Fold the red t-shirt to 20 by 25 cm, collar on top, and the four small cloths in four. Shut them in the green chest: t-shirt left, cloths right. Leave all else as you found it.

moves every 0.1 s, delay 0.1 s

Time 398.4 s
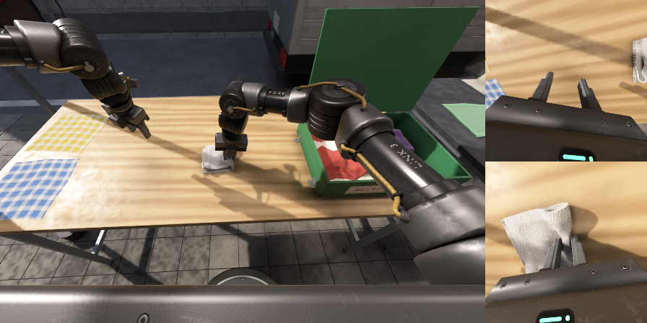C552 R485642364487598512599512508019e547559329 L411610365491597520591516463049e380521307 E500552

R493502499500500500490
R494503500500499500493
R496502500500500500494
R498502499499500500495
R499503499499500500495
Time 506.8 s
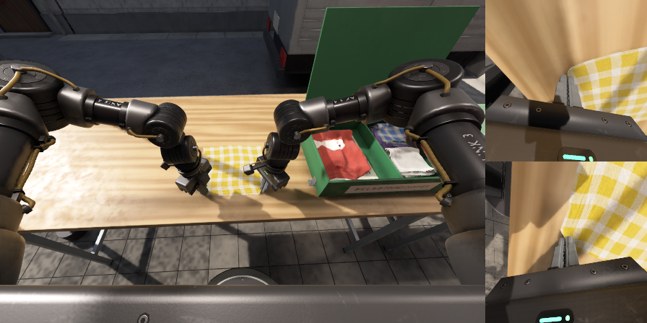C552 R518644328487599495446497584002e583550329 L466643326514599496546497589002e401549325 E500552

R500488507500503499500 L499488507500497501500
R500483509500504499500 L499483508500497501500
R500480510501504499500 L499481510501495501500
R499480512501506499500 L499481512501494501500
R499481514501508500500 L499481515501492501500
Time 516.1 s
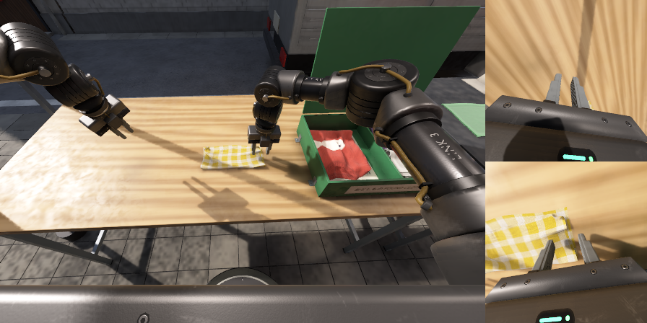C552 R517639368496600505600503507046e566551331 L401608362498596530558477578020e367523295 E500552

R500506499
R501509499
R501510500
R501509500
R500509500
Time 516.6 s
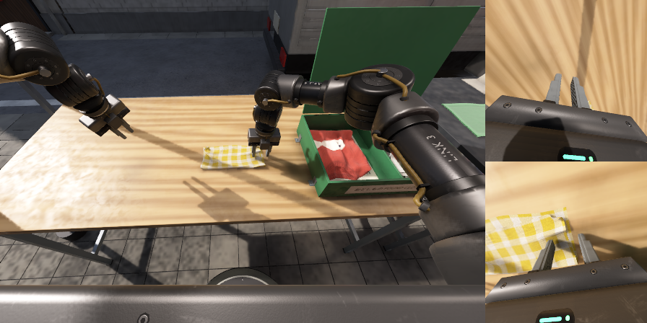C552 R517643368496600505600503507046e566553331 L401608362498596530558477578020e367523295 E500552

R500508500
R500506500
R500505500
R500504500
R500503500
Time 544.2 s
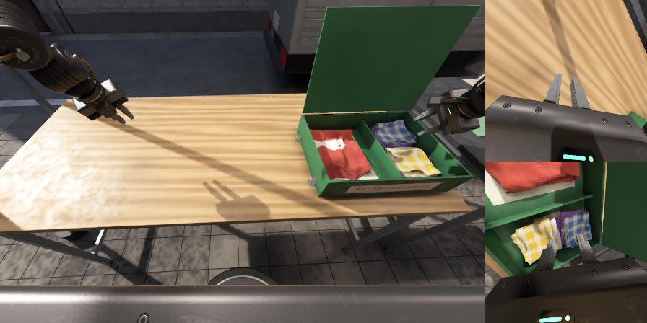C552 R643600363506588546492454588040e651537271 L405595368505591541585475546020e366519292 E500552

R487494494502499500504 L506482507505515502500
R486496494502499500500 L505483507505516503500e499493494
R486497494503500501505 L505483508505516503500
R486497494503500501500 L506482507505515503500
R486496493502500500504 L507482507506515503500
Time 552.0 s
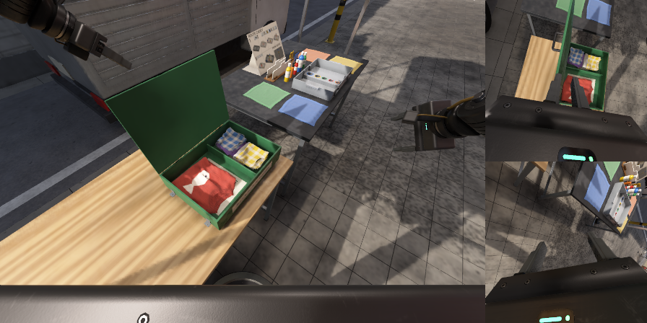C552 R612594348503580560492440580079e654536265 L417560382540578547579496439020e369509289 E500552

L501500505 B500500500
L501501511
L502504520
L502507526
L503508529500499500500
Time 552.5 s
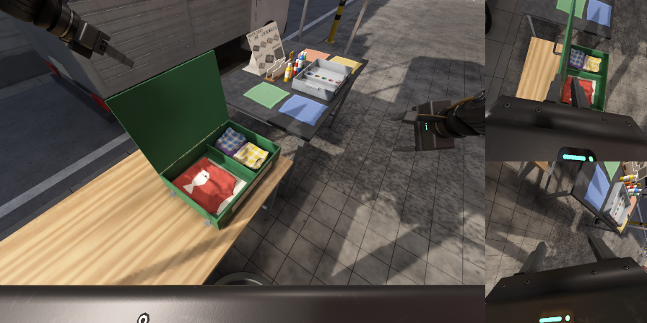C552 R612594348503580560492440580079e654536265 L418560386540578547579496439020e372509292 E500552

L504509528
L504511527500499500500
L503513526
L504515525
L505517523
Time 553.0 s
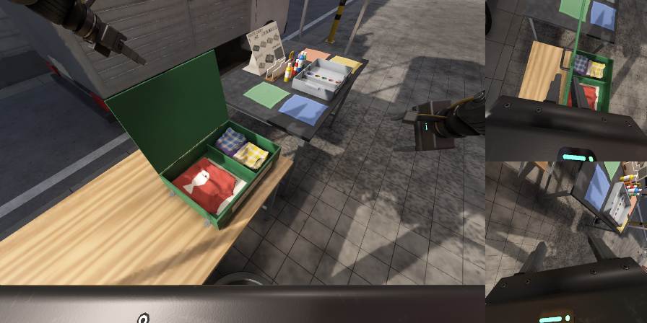C552 R612594347503580560492440580079e654536265 L419566401540579547580496440020e381512303 E500552

L508520520
L510520516
L509516510
L505510506
L502505502
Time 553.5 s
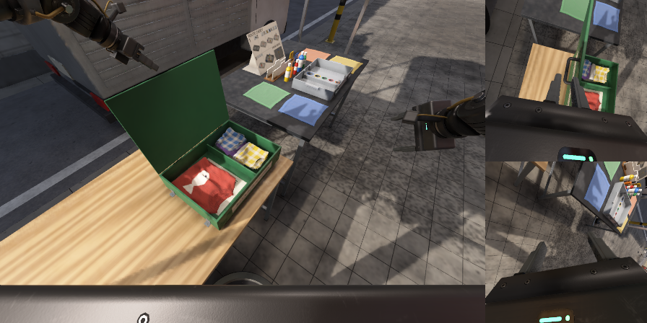C552 R612594347503580560492440580079e654536264 L423575410539579547580496440020e389518311 E500552

hold
hold
hold
L500500500
L500501501
L501503502
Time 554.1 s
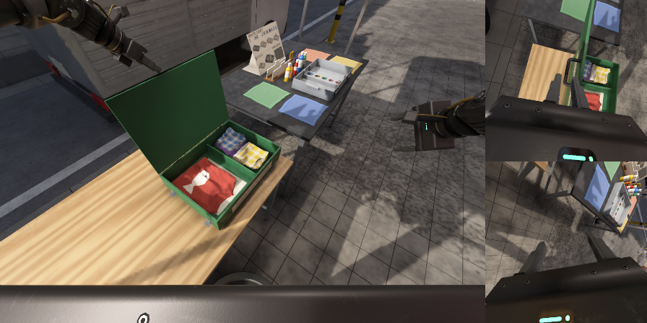C552 R612594347503580560492440580079e654536264 L424576411539579548580496440020e389519312 E500552

L502504502
L503505502
L502505503
L502505503
L502504503
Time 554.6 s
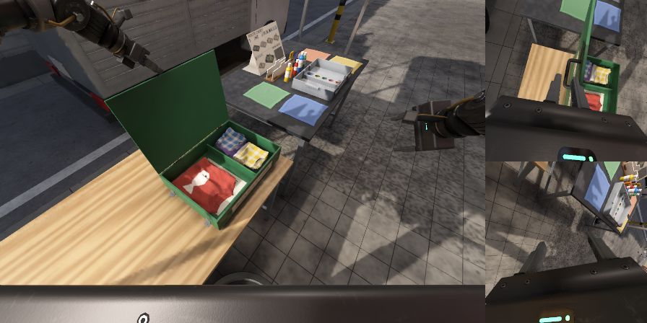C552 R612594347503580560492440580079e654536264 L425578412539579548580496440020e391521314 E500552

L503504503
L503505503
L502505502499500499500
L502505502
L502504503500500500500
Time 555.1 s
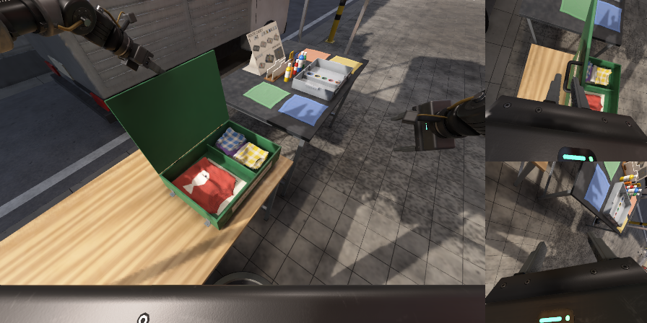C552 R612594347503580560492440580079e654536264 L426581413540579547580496440020e392523315 E500552

L502505503
L502505503
L502505503
L502504503
L502504502
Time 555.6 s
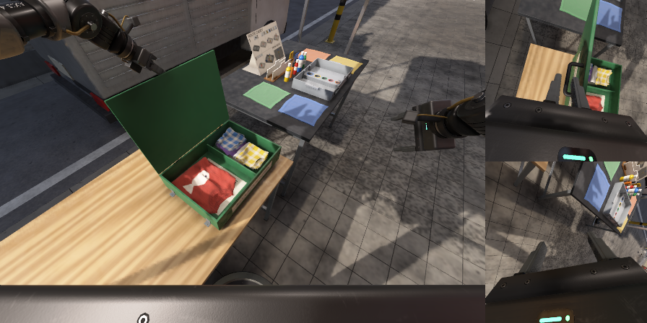C552 R612594347503580560492440580079e654536265 L427583415540579547580495440020e394524317 E500552

L502504502
L502503502
L501502501
hold
hold
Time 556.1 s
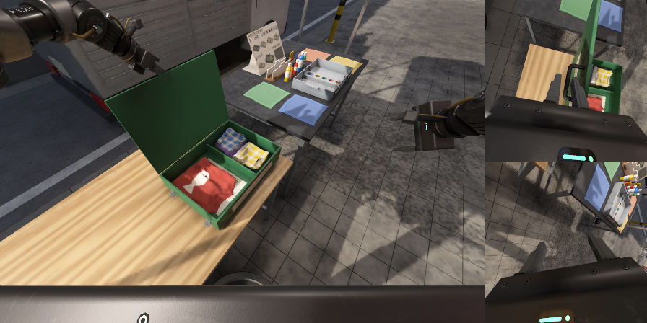C552 R612594347503580560492440580079e654536264 L428585416540579547580496440020e395526318 E500552

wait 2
L501501500500500500497
L502502501500500500480
L502503500
L502502499
hold
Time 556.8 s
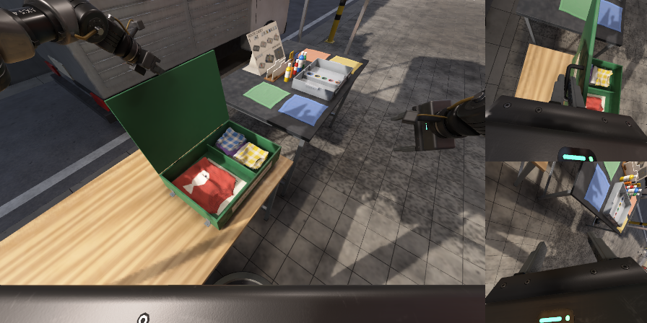C552 R612594347503580560492440580079e654536265 L429586416540579547580496440008e395526318 E500552

hold
hold
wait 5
L504500497500498500500
L510499493
L517497488501497501500
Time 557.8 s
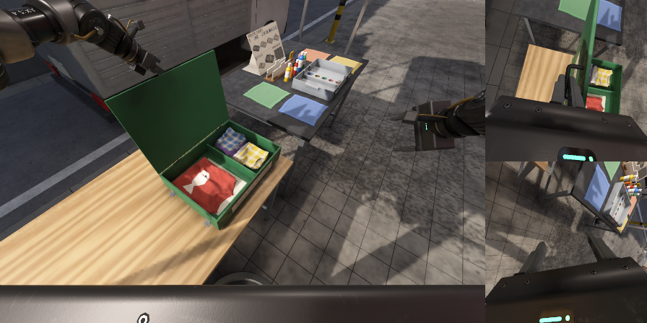C552 R612594347503580560492440580079e654536264 L429586416540579547579496439008e395526318 E500552

L521496484
L525496482501498501500
L527497481
L528498480501498500500
L528500481e498491495
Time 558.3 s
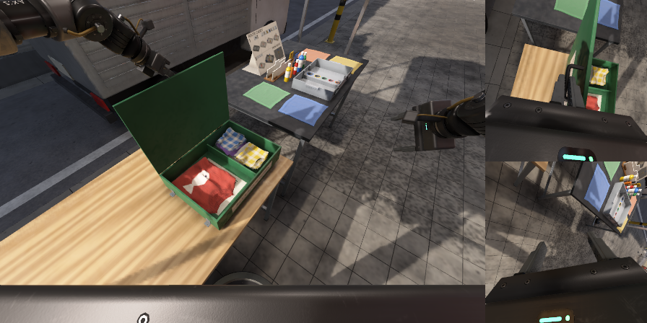C552 R612594348503580560492440580079e654536265 L440583408538579548579499439008e392521315 E500552

L528501481e500492497
L529502481
L529503481
L528504481
L528506482
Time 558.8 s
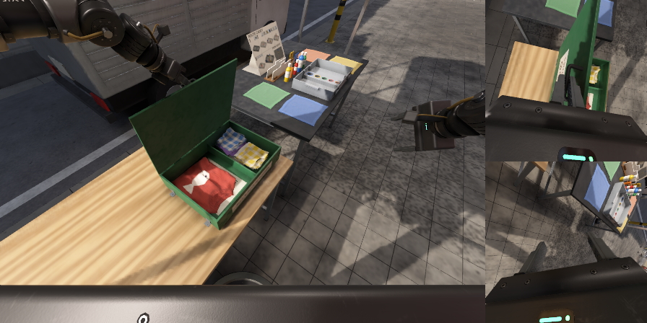C552 R612594348503580560492440580079e654536265 L453584397537579548579500439008e392518313 E500552

L528507482501497499500
L528508482
L528510483
L527511484
L527512484
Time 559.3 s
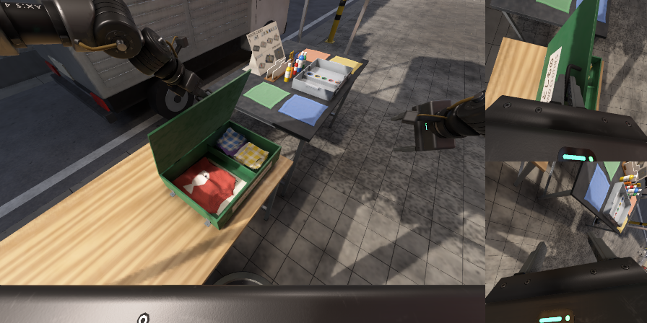C552 R612594348503580560492440580079e654536265 L467588387537579548580500439008e395518315 E500552

L526513485
L526515485
L523514488e515503507
L521513490
L516510494
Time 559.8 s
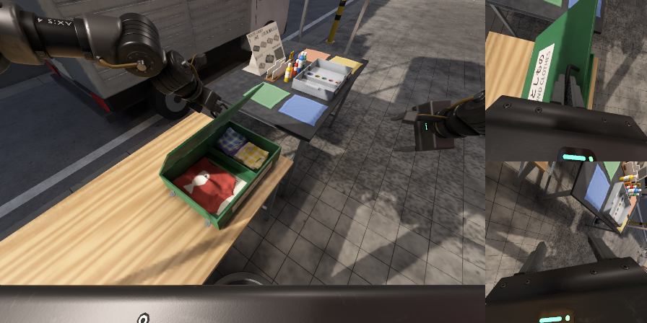C552 R612594348503580560492440580079e654536265 L479596378537579548580500439008e402520319 E500552

L512507496
L507503500
hold
hold
hold
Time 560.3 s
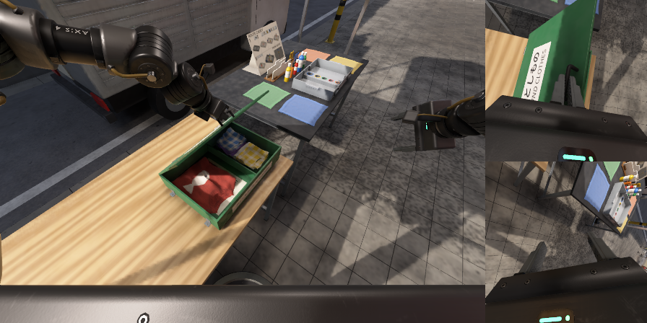C552 R612594348503580560492440580079e654536265 L484599375537580548580500440008e405521320 E500552

L505501502501498499500
L509505498
L513510495
L517514492
L518517491
L519519490
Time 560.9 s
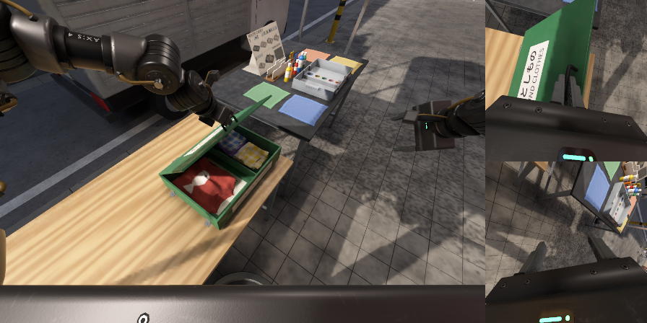C552 R612594348503580560492440580079e654536265 L488603372537580548580500440008e408523322 E500552

L519521490
L518522491
L517522492
L517523493e518514507
L516524494
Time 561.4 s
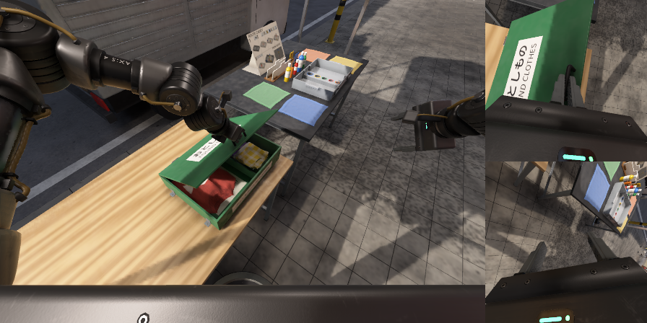C552 R612594348503580560492440580079e654536265 L496614365537580548580500440008e416530326 E500552

L515524495
L515525495
L514526496
L513526496
L512526497
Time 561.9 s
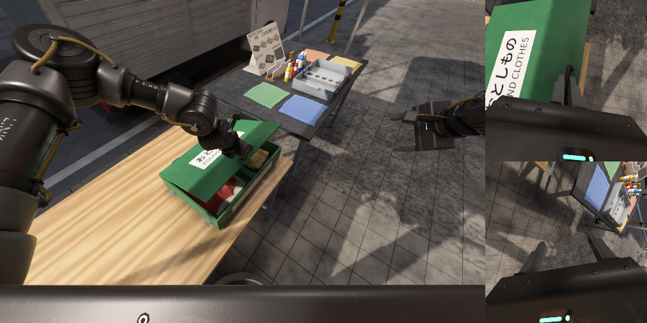C552 R612594348503580560492440580079e654536265 L503628361537580548580500440008e424539329 E500552

L512527498
L511528499e514522503
L510525500
L508522501
L507516502
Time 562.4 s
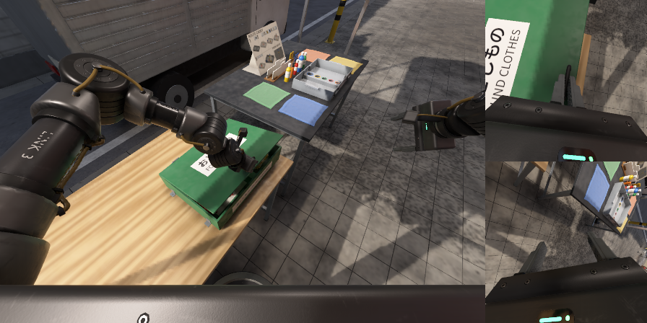C552 R612594348503580560492440580079e654536265 L507642358536580548580500440008e430550330 E500552

L506511503
L505505504
hold
hold
hold
L504499505
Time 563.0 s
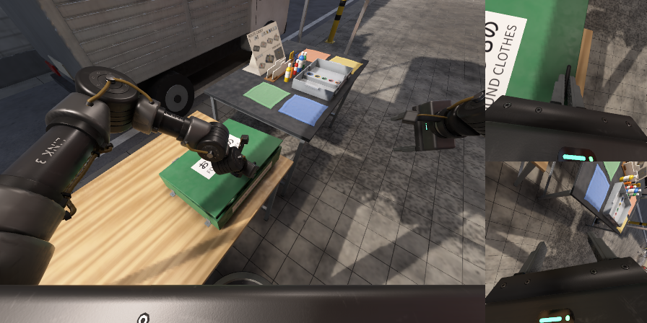C552 R612594348503580560492440580079e654536265 L508647357536580548580500440008e431555330 E500552

L504500504
L504501504
L504502504
L504503503
L503503503
L503503502
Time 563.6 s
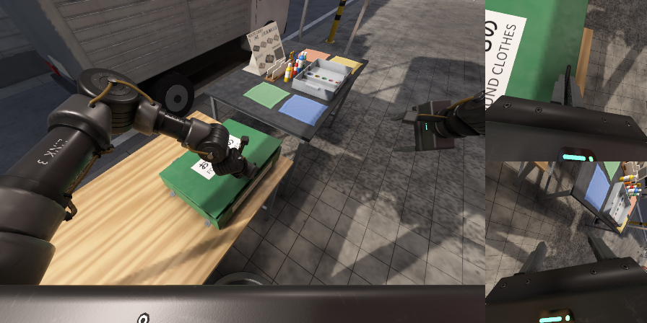C552 R612594348503580560492440580079e654536265 L508649356536580548580500440008e431556330 E500552

L503503502
L503503502
L503503502
L502503501
L502503501
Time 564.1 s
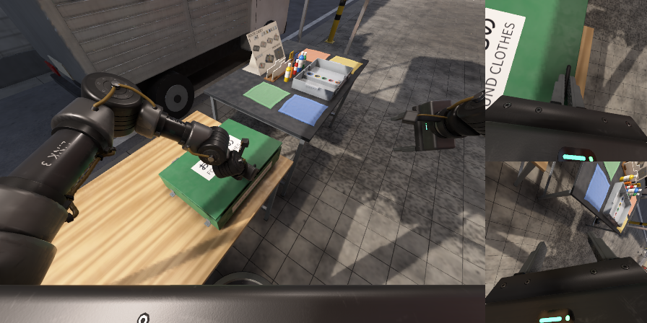C552 R612594347503580560492440580079e654536265 L508651356536580548580500440008e431558330 E500552

L502503501
L502503501
L502503501
L502504500
L501504500
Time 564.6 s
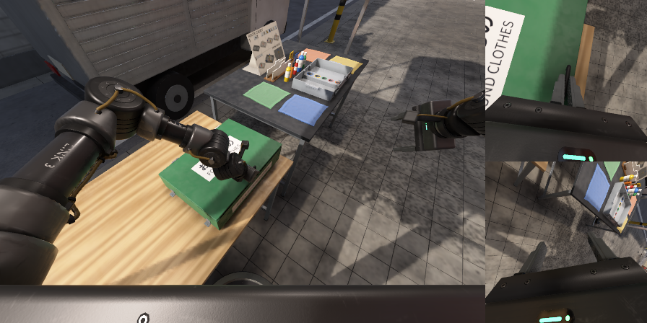C552 R612594347503580560492440580079e654536265 L508653356536579549580500440008e432560330 E500552

L501503500
L501503500
L501503500
L501503500
L501504500
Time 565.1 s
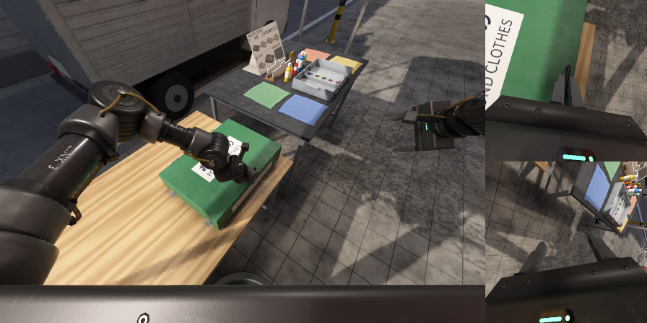C552 R612594347503580560492440580079e654536265 L509655356537579549580500440008e432562330 E500552

hold
L500500500500500500500
L501500500500499500500
hold
hold
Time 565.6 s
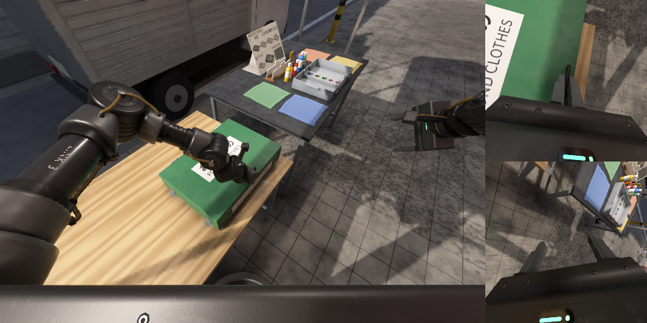C552 R612594347503580560492440580079e654536264 L509655356537579549580500440008e431562330 E500552

hold
hold
L500500500500500500500
hold
hold
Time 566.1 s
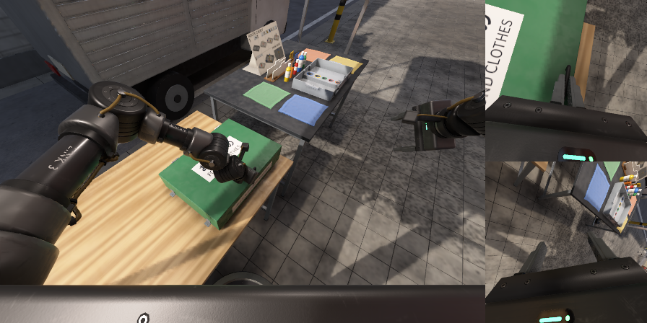C552 R612594347503580560492440580079e654536264 L509655356537579549580500440008e431562330 E500552

hold
L501500500500500500514
L501500500500499500500
L501499500
L500499500500499500500
L499499500500499499505
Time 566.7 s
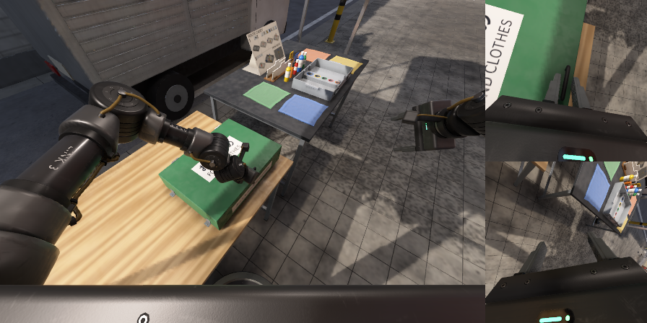C552 R612594347503580560492440580079e654536264 L509655356537579549580500440022e432562330 E500552

hold
L499500499500500500505
L500499499
L500499499
hold
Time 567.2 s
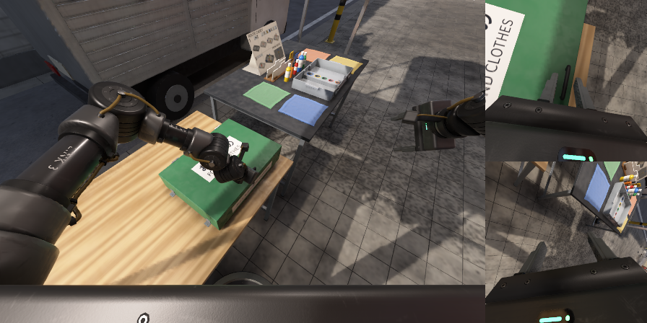C552 R612594347503580560492440580079e654536264 L509655356537579550581500441032e432562330 E500552

hold
L499499499500500500505
L497494497
L495488494500500500509
L492482491500501500500
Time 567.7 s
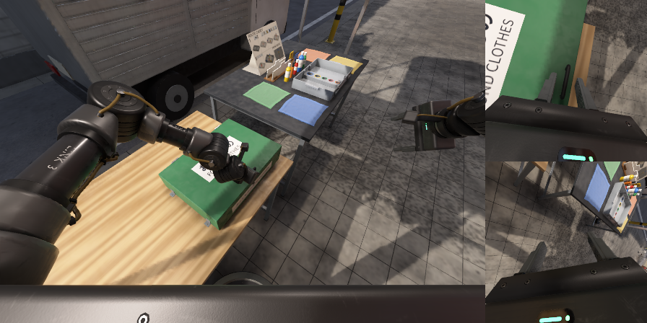C552 R612594347503580560492440580079e654536264 L508654355537579550581500441037e431561330 E500552

L489478488500501500517
L488476484
L487475481500500500520
L487474480
L487475479500500501516e497473498
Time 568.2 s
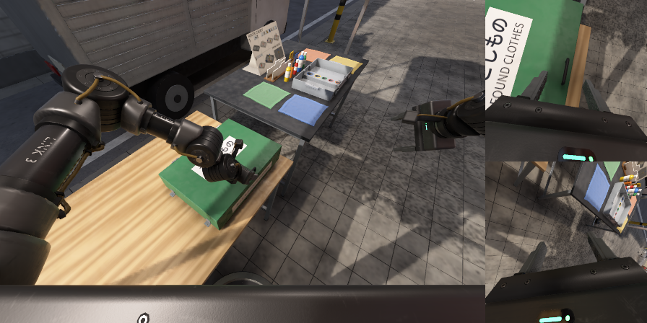C552 R612594347503580560492440580079e654536264 L503643348537579549580500440077e426553330 E500552

L487477478e501471498
L486478477499500502505e503473498
L485479476499501503500e504472497
L485480476499501503506e507469496
L484480476498501504500e510468495
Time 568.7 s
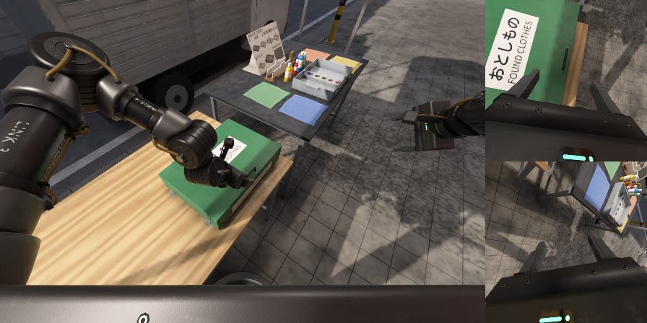C552 R612594347503580560492440580079e654536264 L496631337536580549580501440098e425539329 E500552

L484481476498501504504e511468494
L485483478498501504500
L486487480499501504500
L489490484499501503500
L492493489499501502500
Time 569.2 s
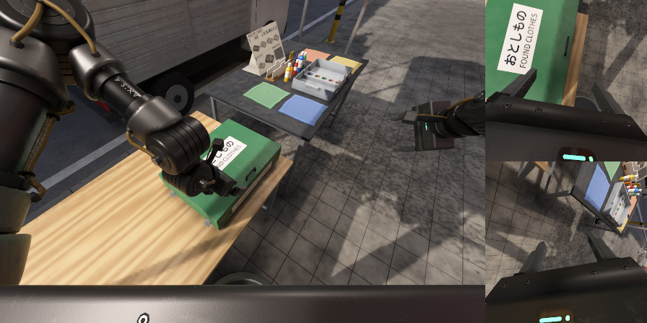C552 R612594347503580560492440580079e654536265 L488622325532583546578504438108e430524326 E500552

L496497494
hold
hold
hold
hold
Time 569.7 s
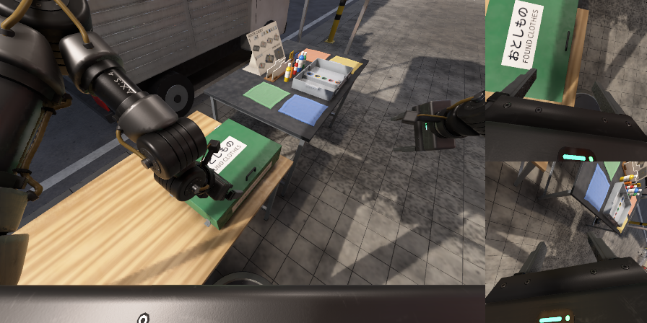C552 R612594347503580560492440580079e654536264 L486620322531584545578505437108e432521325 E500552

hold
hold
hold
hold
hold
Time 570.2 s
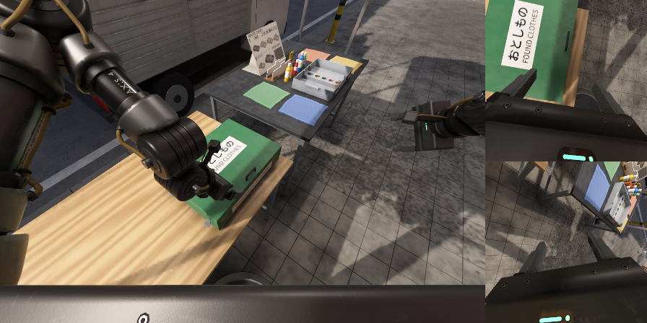C552 R612594347503580560492440580079e654536264 L486621322531584545578505437108e432521325 E500552

done
